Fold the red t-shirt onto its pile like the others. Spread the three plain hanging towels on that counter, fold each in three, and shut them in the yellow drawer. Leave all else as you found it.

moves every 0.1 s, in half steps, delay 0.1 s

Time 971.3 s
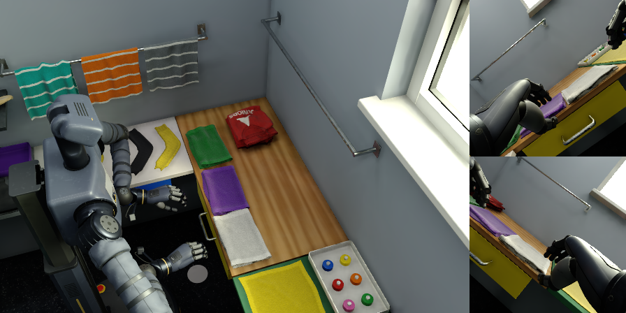C546 R461875484553577537563436544036t515521624i521572625m504573625r488573621l473575609e447819387 L441875539564577509424564490036t515479624i521428625m504428625r488427622l473425609e373845611

E500571
E500548
hold
hold
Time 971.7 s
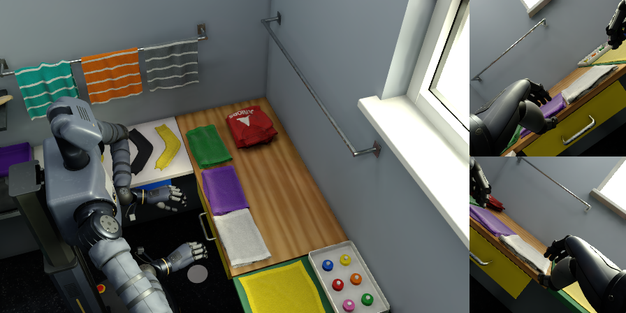C546 R461875484553577537563436544036t515521624i521572625m504573625r488573621l473575609e447819387 L441875539564577509424564490036t515479624i521428625m504428625r488427622l473425609e373845611

hold
hold
hold
hold
R497508521500502500500t500504500i500497500m500496500r500496500l500496500 L501496512t500505500i500495500m500495500r500495500l500495500
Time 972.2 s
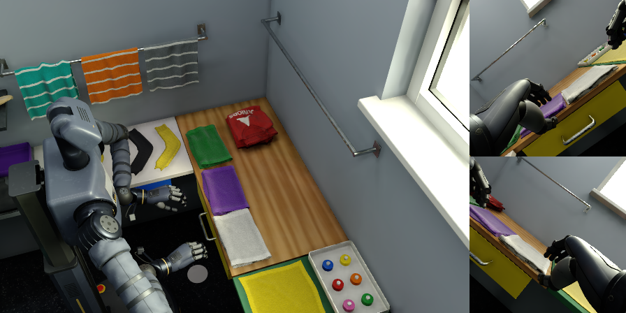C546 R461875484553577537563436544036t515521624i521572625m504573625r488573621l473575609e447819387 L441875539564577509424564490036t515479624i521428625m504428625r488427622l473425609e373845611

R493518541500504500500t500505500i500498500m500499500 L504494524t500507500i500493500m500493500r500493500l500493500
R491524554500506500500t501517496i499492498m500496499 L506492534
R491528558500506500500t500503500i500499500m500499500 L506490538
R489530564500506500500t501513496i500493499m500495499e513560573 L505490540499500502500
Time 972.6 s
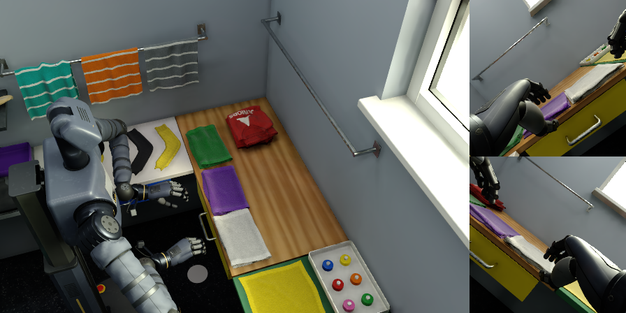C546 R460879493554576536564436541021t516532623i521566624m504569625r488569621l472571609e450827395 L442874545564577509424564490049t515485624i521421625m504421625r488420622l473419609e371841614

R488532565500506500500t499493502i500502501m500500501e510558579 L504490542
R491534569500508500500e500560580 L506488547
R490536571498508499500e493558581 L507486553
R489538573498508499500e486552582 L508486555
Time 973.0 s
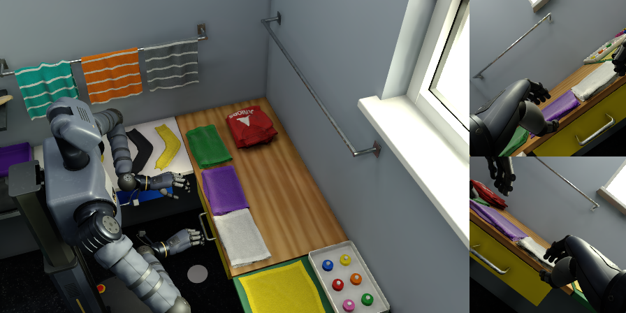C546 R458887508556576533566435538025t515528624i521568625m504568625r488569621l472571609e451840412 L443871555563577509423563490050t515486624i521421625m504421625r488420622l473418609e367833622

R490540571500510500500e483548581 L508486555499498502500
R491538567500510500500 L506486556
R493538564499508502500 L507486557
R495536560499508502500 L507484557
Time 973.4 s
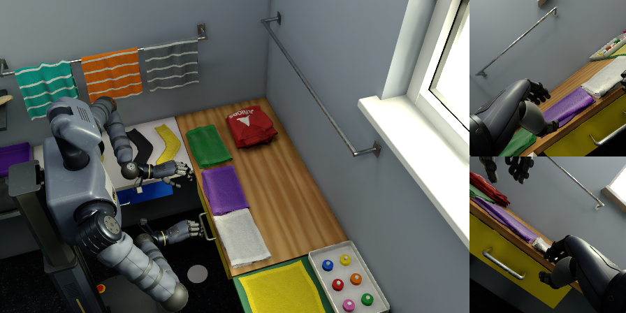C546 R456896523558576528569436533027t514526624i521568625m504569626r488569621l472571609e447851430 L444868567562578509423563489050t515486624i521421625m504421625r488420622l473418609e361821628

R496536554500508500500 L506486556
R496534549500508500500e477518560 L507486555501500503500
R498532546500506500500e479514556 L508486551
R500530540500506500500e478512549 L507488548
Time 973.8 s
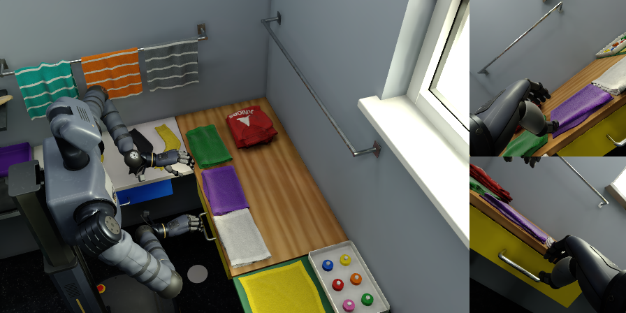C546 R455903535560577524571436529027t514526624i521568625m504569626r488569621l472571609e441857444 L446865580561578509422562489050t515486624i521421625m504421625r488420622l473418609e354810632

R498528535500506500500 L506488546
R498524530500506500500 L504488542
R499522524500504500500 L504490538
R501520521502504501500 L505492531
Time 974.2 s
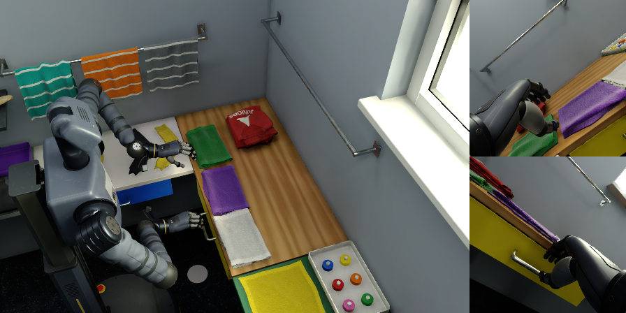C546 R455910543561577521572436526027t514526624i521568625m504569626r488569621l472571609e436860454 L447862590561579509422562489050t515486624i521421625m504421625r488420622l473418609e349802633

R501516516502504501500 L505492527
R500508509 L504496515499500502500
hold
hold
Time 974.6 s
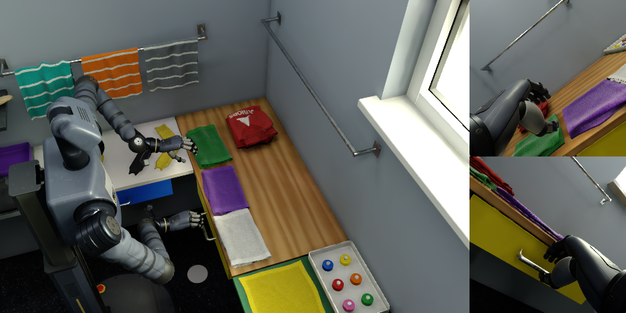C546 R455912545561576520573436524027t514526624i521568625m504569626r488569621l472571609e433861459 L448861594561579509422561489050t515486624i521421625m504421625r488420622l473418609e347798633

hold
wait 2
R504504500
R506508501
R507508504
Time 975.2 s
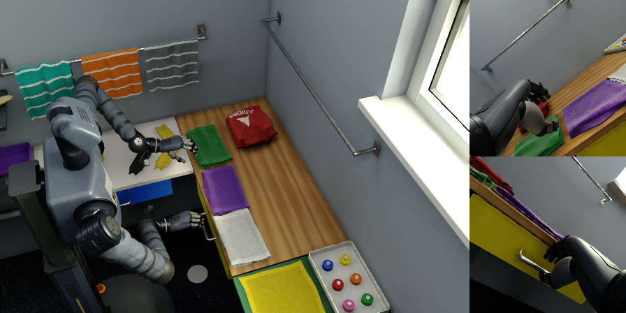C546 R456913545561577520573436524027t514526624i521568625m504569626r488569621l472571609e433861459 L448861594561579509422561489050t515486624i521421625m504421625r488420622l473418609e347798633

R507508504
R505508503
R506508501
R506508501
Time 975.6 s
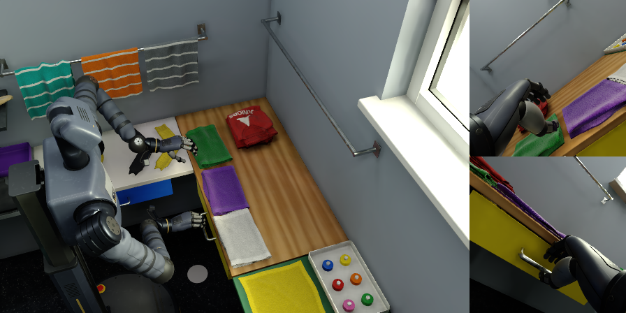C546 R457915546561577520573436524027t514526624i521568625m504569626r488569621l472571609e432861460 L448861594561579509422561489050t515486624i521421625m504421625r488420622l473418609e347798633

R506508501
R507508504
R507508504498500499500
R506508501
